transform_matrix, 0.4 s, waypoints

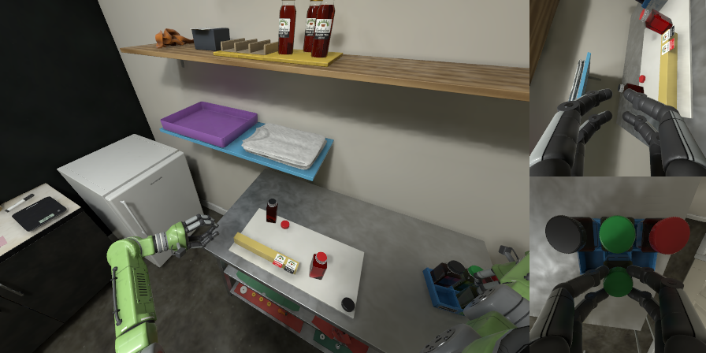R 335 -735 139, 1 -1 -100, -30 -95 1, 24, tips 19 -19 146, 18 20 146, -18 22 146, -18 -21 146. L 533 169 242, 46 -86 -22, -34 6 -94, 15, tips 19 16 147, 18 -15 147, -18 -15 147, -18 15 146. Base. Camera 117 -4 827, 76 -2 -65, -3 -100 0
right matrix: 0.954 -0.301 0.009 0.335 -0.301 -0.954 -0.010 -0.735 0.012 0.007 -1.000 0.139; gripper: 0.024; thumb: 0.019 -0.019 0.146; index: 0.018 0.020 0.146; middle: -0.018 0.022 0.146; ring: -0.018 -0.021 0.146
left matrix: -0.820 -0.336 0.464 0.533 -0.509 0.057 -0.859 0.169 0.262 -0.940 -0.217 0.242; gripper: 0.015; thumb: 0.019 0.016 0.147; index: 0.018 -0.015 0.147; middle: -0.018 -0.015 0.147; ring: -0.018 0.015 0.146
base: 0.000 0.000 0.000

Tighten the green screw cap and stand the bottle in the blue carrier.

right matrix: 0.951 -0.308 0.007 0.335 -0.308 -0.951 -0.014 -0.735 0.011 0.011 -1.000 0.138; gripper: 0.038; thumb: 0.018 -0.027 0.146; index: 0.018 0.027 0.146; middle: -0.018 0.029 0.146; ring: -0.018 -0.028 0.147
left matrix: -0.820 -0.336 0.463 0.533 -0.509 0.056 -0.859 0.169 0.263 -0.940 -0.217 0.241; thumb: 0.019 0.015 0.147; ring: -0.018 0.015 0.147
base: 0.000 0.000 -0.001
